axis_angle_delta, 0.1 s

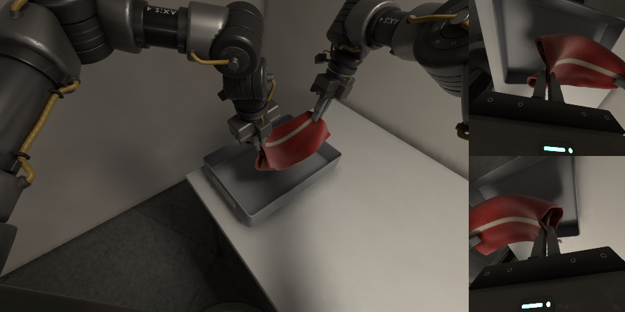R 667 -156 197, -17 17 -97, 63 -74 -24, 5. L 529 4 198, 16 -18 -97, 62 -74 24, 7. Base. Head 8 50. Camera 127 12 622, 64 9 -77, 14 -99 0

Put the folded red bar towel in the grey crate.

right position: 0.1 -0.2 0.1; rotation: 0.67 -0.53 0.52 0.1; gripper: 0.4
left position: 0.0 -0.2 0.1; rotation: 0.59 0.06 0.81 0.2; gripper: 0.5
base: 0.0 0.0 2.4
head: 0.1 0.0
